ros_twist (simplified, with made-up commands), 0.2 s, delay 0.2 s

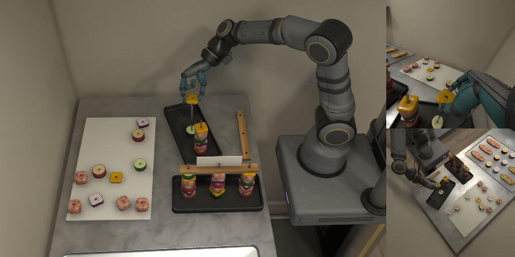R 449 -136 171, 3 50 -87, 100 -5 0, 18, tips 13 18 104, 12 60 105, 6 38 53. Base. Camera 486 774 1055, -3 -66 -75, -100 3 1

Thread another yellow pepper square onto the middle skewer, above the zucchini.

twist: {linear: {x: -0.001, y: 0.000, z: -0.011}, angular: {x: 0.00, y: 0.00, z: 0.00}}
gripper: {position: 0.003}
thumb: {thumb_x: 0.000, thumb_y: 0.000, thumb_z: 0.000}
index: {index_x: 0.000, index_y: 0.000, index_z: 0.000}
middle: {middle_x: 0.000, middle_y: 0.000, middle_z: 0.000}
cmd_vel: {linear: {x: 0.000, y: 0.000}, angular: {z: 0.00}}
